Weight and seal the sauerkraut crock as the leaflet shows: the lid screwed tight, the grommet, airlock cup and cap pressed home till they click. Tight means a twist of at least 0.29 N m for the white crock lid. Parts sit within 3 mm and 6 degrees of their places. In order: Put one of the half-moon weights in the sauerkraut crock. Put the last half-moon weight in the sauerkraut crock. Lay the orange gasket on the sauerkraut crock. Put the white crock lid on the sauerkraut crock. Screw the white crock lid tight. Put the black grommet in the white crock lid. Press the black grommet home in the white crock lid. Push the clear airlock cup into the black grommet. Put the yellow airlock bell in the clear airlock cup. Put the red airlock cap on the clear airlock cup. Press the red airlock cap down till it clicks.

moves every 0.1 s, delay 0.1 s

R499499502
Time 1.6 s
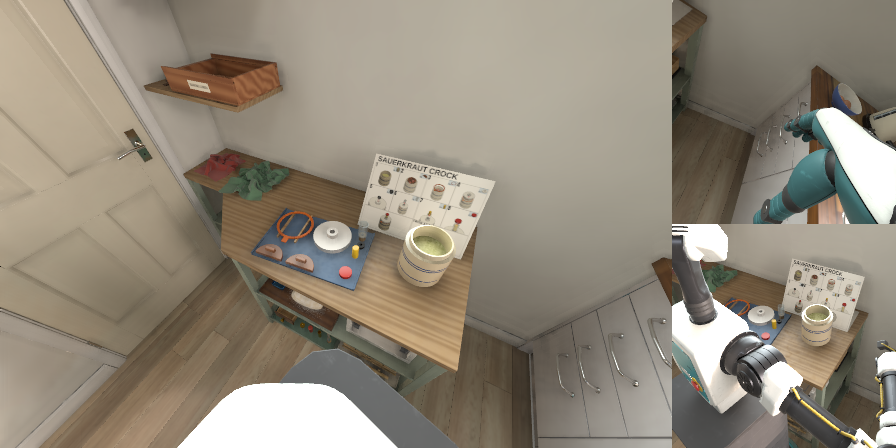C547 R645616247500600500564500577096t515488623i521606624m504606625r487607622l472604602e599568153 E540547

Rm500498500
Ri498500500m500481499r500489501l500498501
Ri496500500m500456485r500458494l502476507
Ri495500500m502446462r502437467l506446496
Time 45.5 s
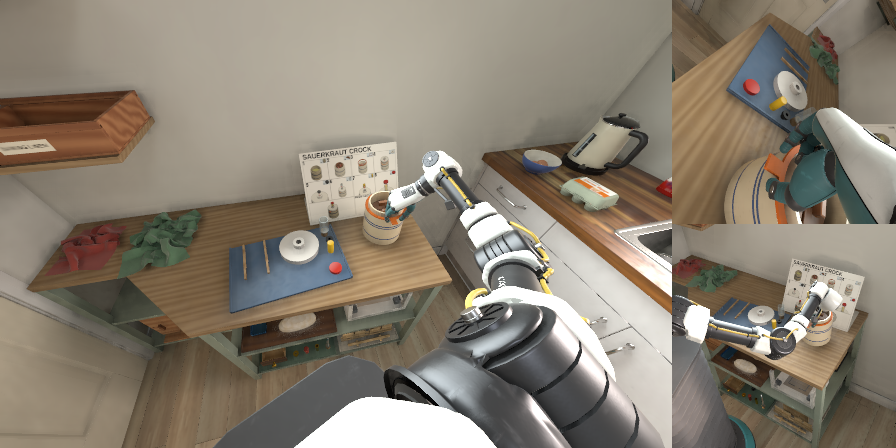C546 R547640386494599515402496482021t515522624i515572625m506543573r490540563l479539556e579590307 E468546

R462470499497502498500r500500502l501500502
R444485501497504499500r500500502
R434501503497505499500
R431512503497507499500
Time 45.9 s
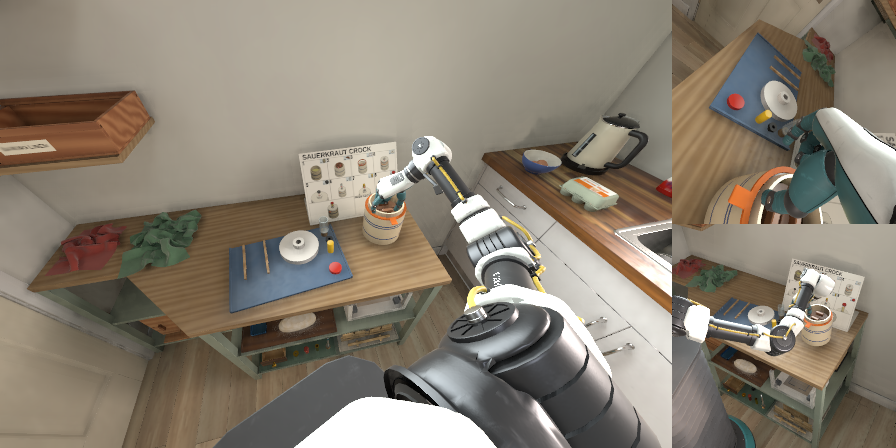C546 R534629386496599511401498486041t515508624i515585625m506544574r490540565l479539559e574592311 E468546

R433518502497507499500
R435521500498508500500
R435523499498509500500
R437524498498509499500
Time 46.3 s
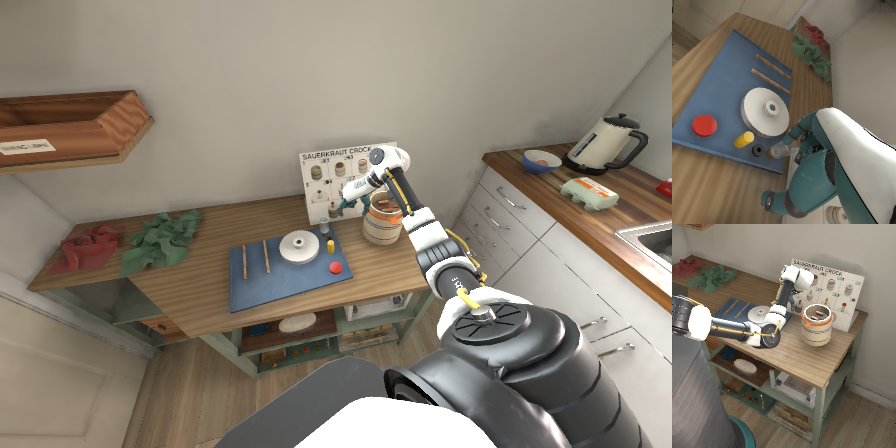C546 R507636387498600507400498495042t515508624i515585625m506544574r490540566l479539559e551605313 E468546

R436526497498510499500
R437526496498510500500
R439526495498511500500
R444524495498511500500
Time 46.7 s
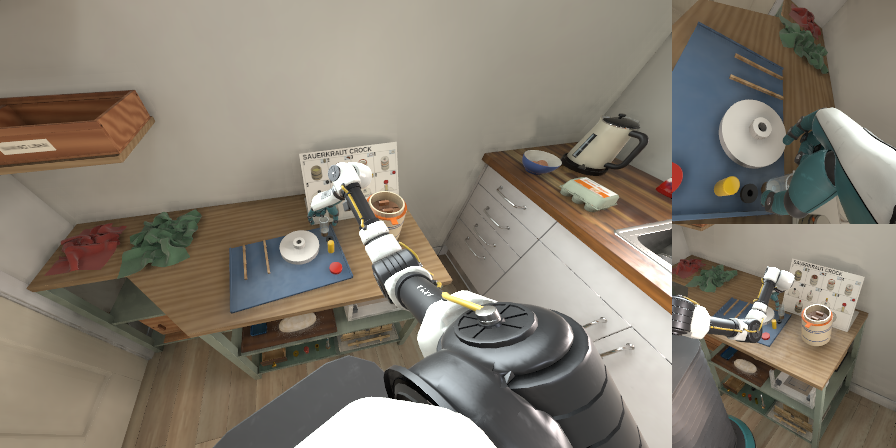C546 R482647387499600503400499509042t515508624i515585625m506544574r490540566l479539559e528611311 E468546

R454521494499510499500
R468515495500507499500
R481509497500504500500
R492503498500502500500
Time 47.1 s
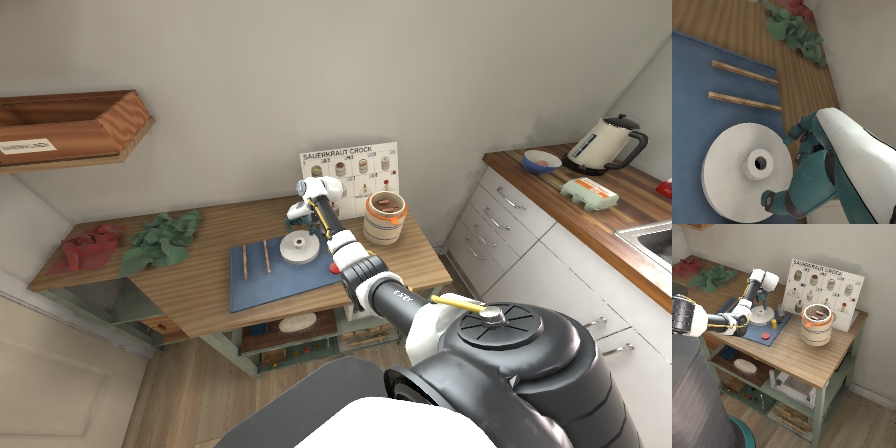C546 R463656385501600500402501522042t515508624i515585625m506544574r490540566l479539559e512611307 E468546

R499500499
hold
hold
R499508498
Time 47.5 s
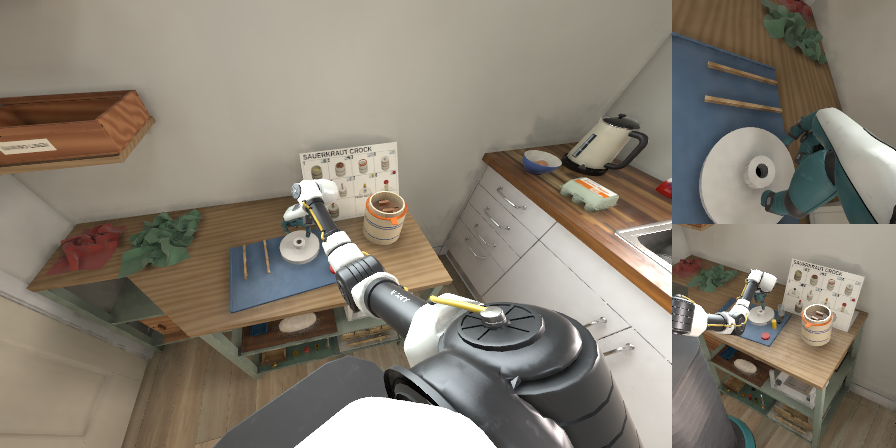C546 R461658385501600500403501524042t515508624i515585625m506544574r490540566l479539559e510611307 E468546

R499518497501500501500
R500523496
R501520497
R500517498
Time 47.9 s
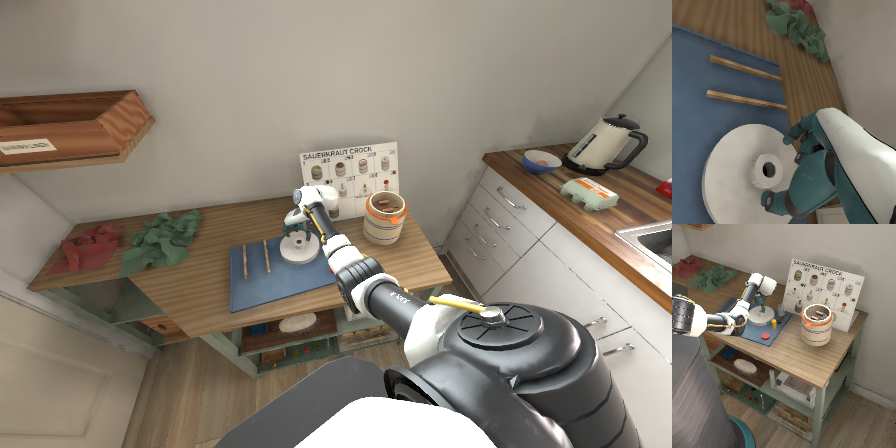C546 R461664384500600500403500524042t515508624i515585625m506544574r490540566l479539559e510611306 E468546

R500515499
R499509499
hold
hold
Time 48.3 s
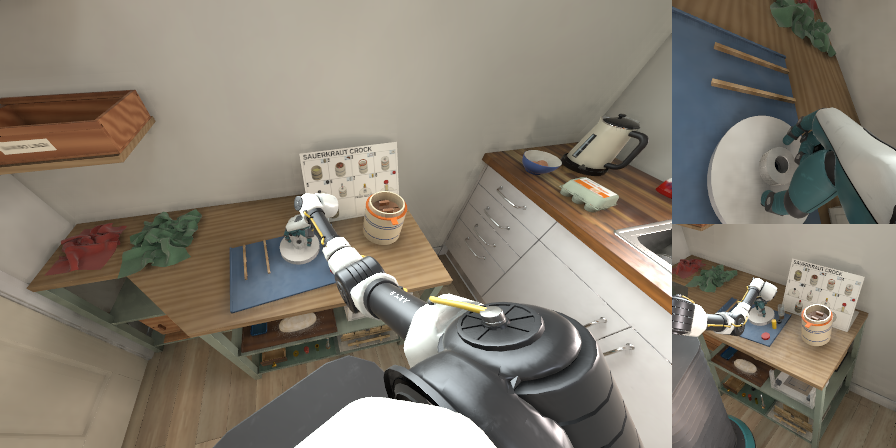C546 R461670384500600500403500524042t515508624i515585625m506544574r490540566l479539559e510611307 E468546

Rt500508500i499493500
Rt500514500i499487500
Ri500488500
Rt500510500i500490500
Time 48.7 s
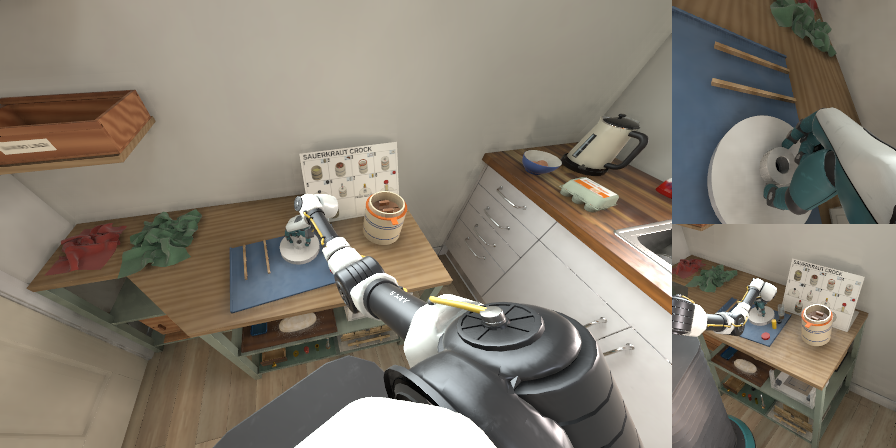C546 R461671384500600500403500524028t515517624i514576625m506544574r490540566l479539559e510611307 E468546

Rt500498500i500499500
Rt501510498i502487497m500500499r500500499l500500499
Rt502523494i504475493m500500497r500500497l500500497
Rt503533490i505468489
Rm500500497r500500497l501500497
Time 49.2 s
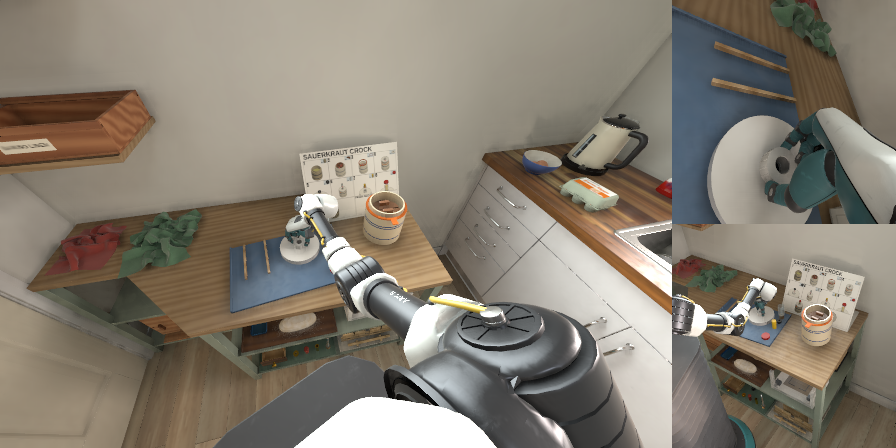C546 R461671384500600500403500524024t515519624i515572625m507544573r490540565l479539558e510611307 E468546

Rt503533489i503467488m500500497r500500497
Rt503530491i501470490m500500497r500500497l501501498
Rt503521495i501478494m500500497r500500497l500500498
Rt503514497i503484497m500500497r500500497l500500498
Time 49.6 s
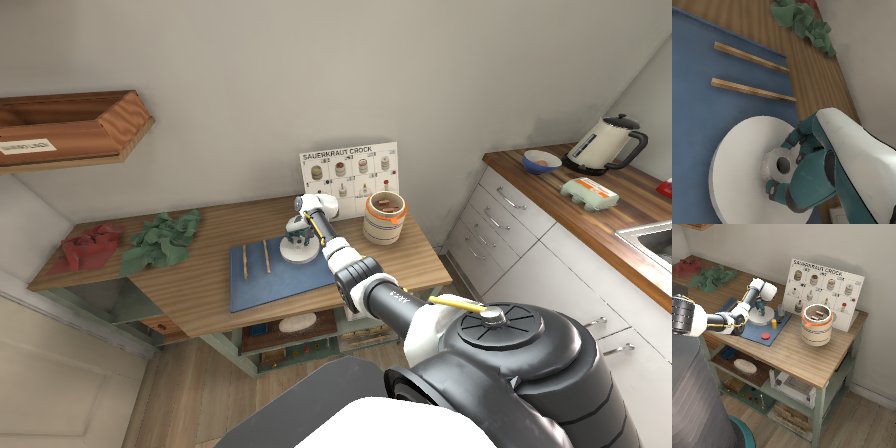C546 R461671384500600500403500524023t514520624i514572625m507544569r490540561l479539555e510611307 E468546

Rt502514497m500500497l500500498
R500491498i502484497m500500497r500501498l500501498
R500480498
R499465495m500501498l500501499
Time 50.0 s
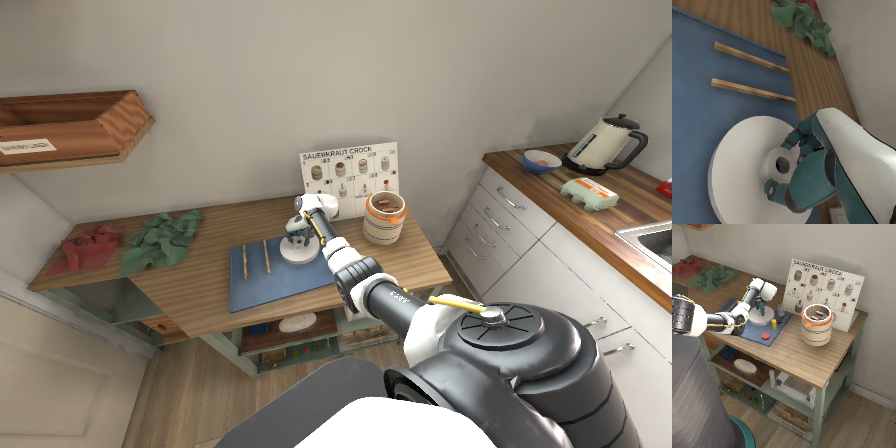C546 R461670384500600500403500524024t516519624i515572625m507544565r490540558l479540552e510611306 E468546

R497452490499501501500t500515497r499501499l500501499
R503443489498502501500t501519496i503481495
R516440494499504500500t501522495i503477494r500502499
R532444504500506500500t501525493i503474492
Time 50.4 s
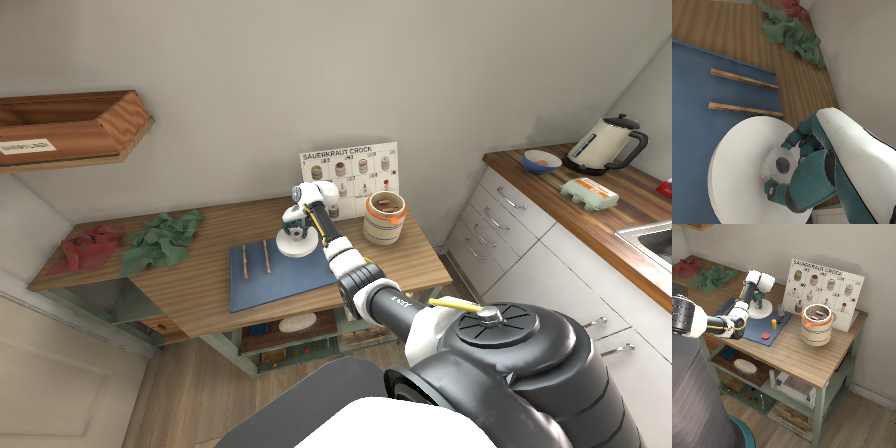C546 R461653382499600500403499525024t516520624i515572626m507545563r490541557l478541551e512614304 E468546

R546453513500507499500t502529492i504471490
R555461520500507499500t502532490i505469489
R559467523500508499500t502534489i505467488
R559472523500509499500t503534489
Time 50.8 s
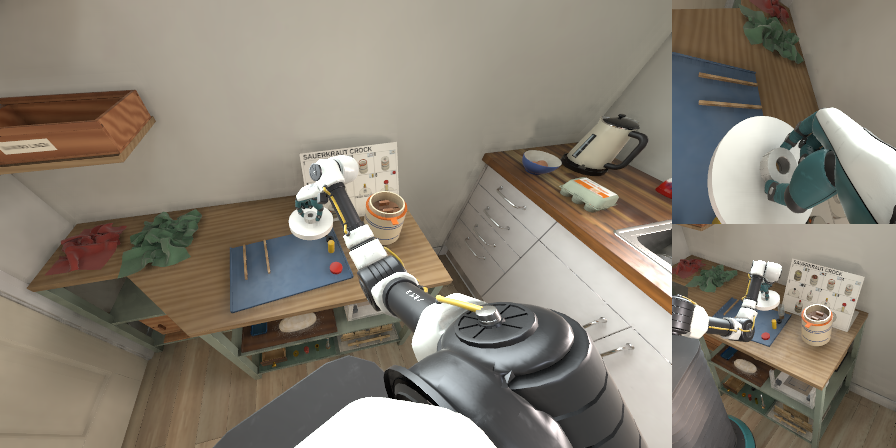C546 R477634386500600500406499534024t515520624i516571625m507545563r490543556l478541551e525612310 E468546

R560474523500510500500
R561477522500510500500
R563481521500510499500t507533489i499467487
R564486519500511499500
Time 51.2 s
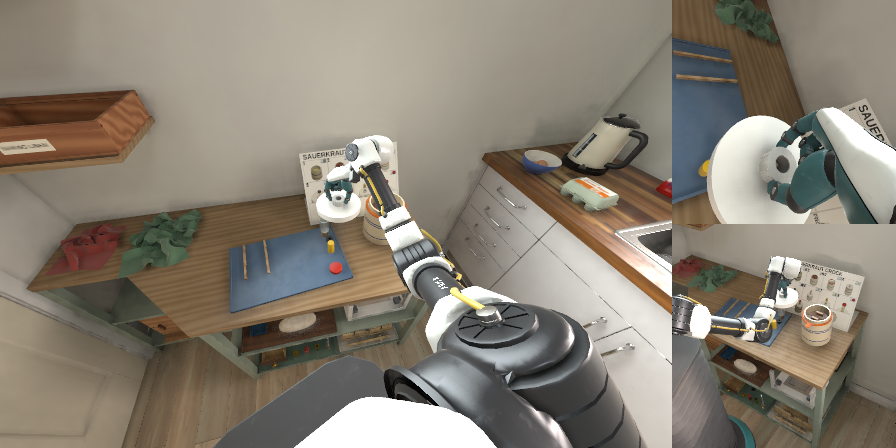C546 R501624396500600500411500546023t512521624i521571626m507545563r490543556l478541551e543605315 E468546

R565490519500512500500t508533489
R564495517500513500500t507532490i503468488
R560500515500513500500t504531490i503470489
R549505511500511500500t502529491i504472490
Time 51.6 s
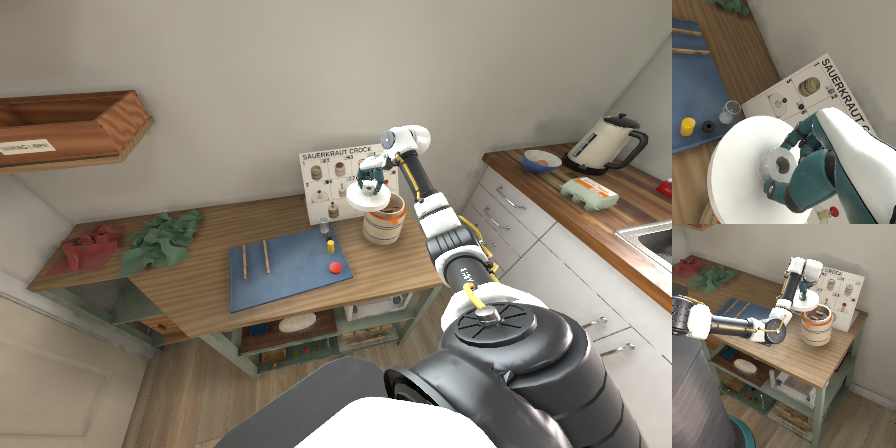C546 R527621404500600500420500560024t518520624i515571625m507545563r490543556l478541551e560596316 E468546

R535507506501508500500t500528492i505473491
R520504503501505500500t499527493i504474492
R509501500t499526493
Ri504475492
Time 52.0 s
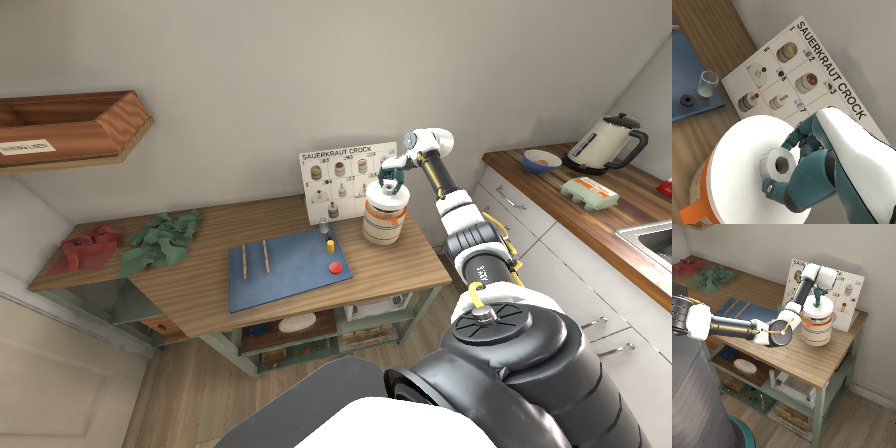C546 R543624408500600500428500569024t519520624i514571625m507545563r490543556l478541551e567592315 E468546

hold
hold
R498505499501500499500t500528492i505473491
R497513499502499498500
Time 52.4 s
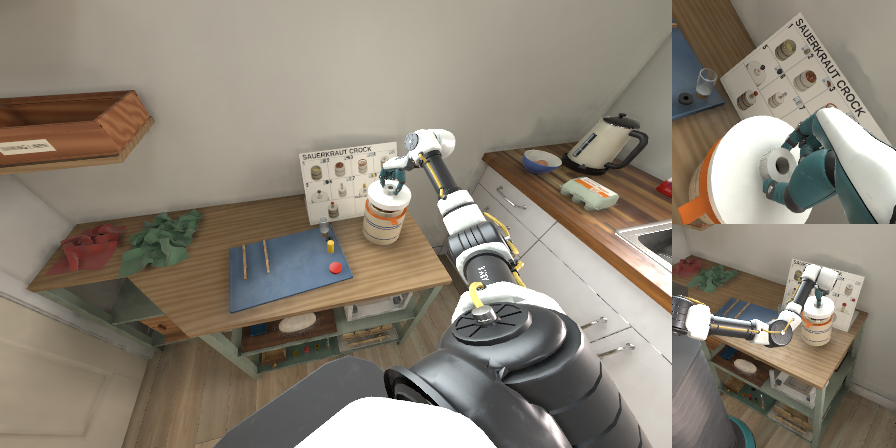C546 R544624408500600500428500569024t518520624i514571625m507545563r490543556l478541551e568592315 E468546

R497517498t499529492i504472491
R499514498t500530491i503471490
R500510498t502531490i504470489
R500508498
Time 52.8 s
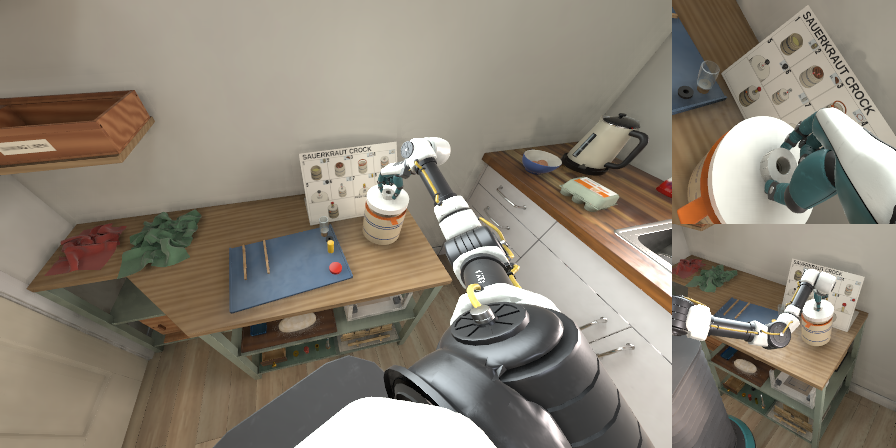C546 R543630408502600502427500569024t515520624i515571625m507545563r490543556l478541551e567595314 E468546

Rt502529491i504471490
R499500498t503531491i502470489
Rt504533489i502468488
Ri502469488
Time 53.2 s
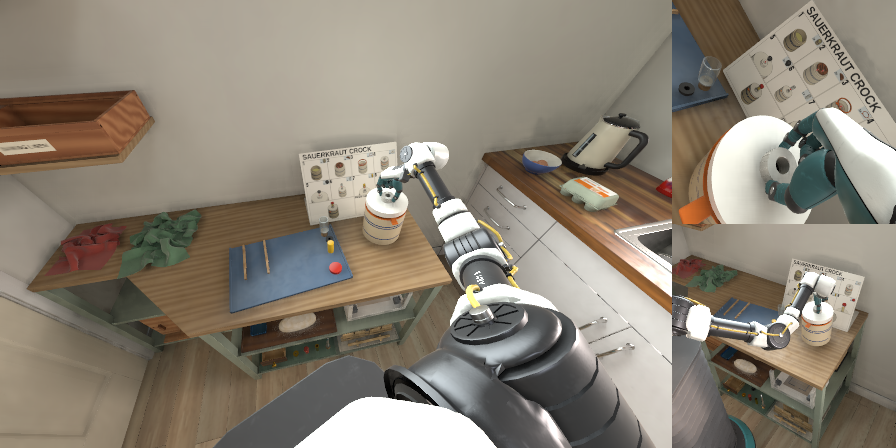C546 R543633408501600502427500569024t515520624i518571625m507545563r490543556l478541551e566596313 E468546

Rt504533490
R500498499500506500500
R500498499500517500500
R500498499500529500500
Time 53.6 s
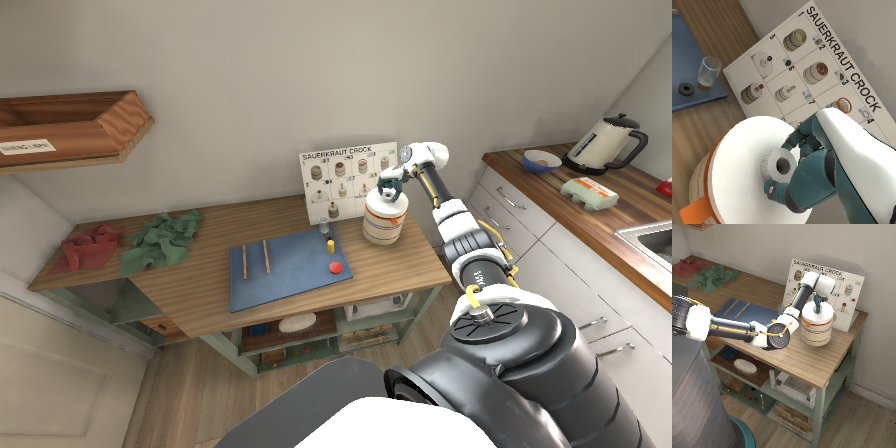C546 R543633408501600502429500570024t516520624i514571625m507545563r490543556l478541551e567596313 E468546

R500498499500538500500
R501498499500543500500
R501498499500548499500
R501498499500552499500
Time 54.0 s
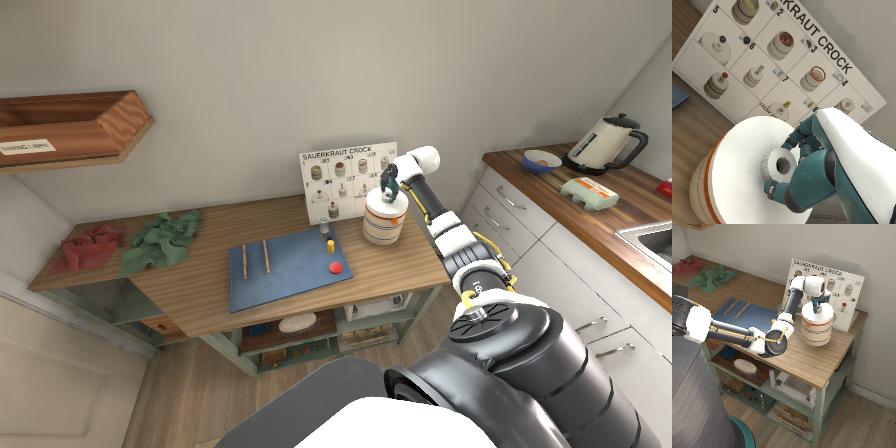C546 R543633408502600500469500595023t516520624i514571625m507545563r490543556l478541551e566602308 E468546

R501498499501554499500t501533489i506468488
R501498498501554499500
R500498498500553499500
R499498499500552500500t507533489i493469487
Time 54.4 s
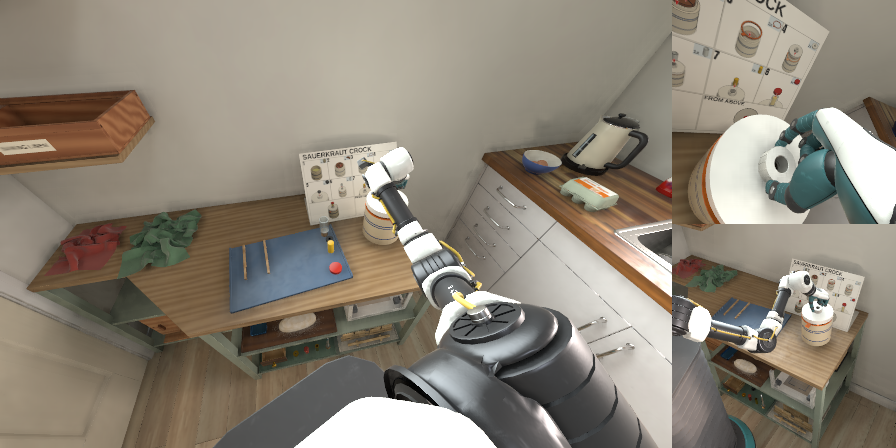C546 R544633408502600499541500591022t512521624i527570625m507545563r490543556l478541551e549609310 E468546

R500498499500551499500t513532489i490469487
R500498499500547499500t517533489i490470487
R500497499499537499500t519533489i490469487
R500498497499525500500t517533489i496468487
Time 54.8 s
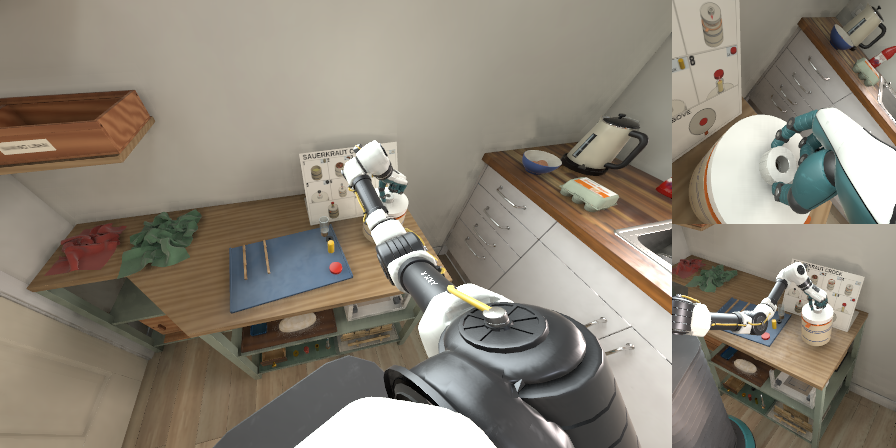C546 R544633409501600499590499543022t509521624i524570625m507545563r490543556l478541551e530601319 E468546

R500498496500513500500t505532490i505470490
Rt500530491i504472490
hold
R499497499t497528492
